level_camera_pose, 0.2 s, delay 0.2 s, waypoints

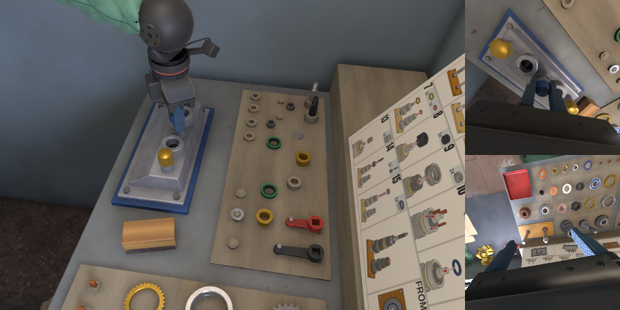R -90 201 -212, 0 100 0, 6 0 100, 110. L -100 502 521, -1 100 0, 40 0 -92, 24. Base. Camera 601, 2 76 65, 100 -2 0
R477550197500600500506500600110 L475625380499600500540500408024 B500500500

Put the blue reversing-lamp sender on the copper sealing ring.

R478550197500600500506500600110 L476626381500600500483500402000
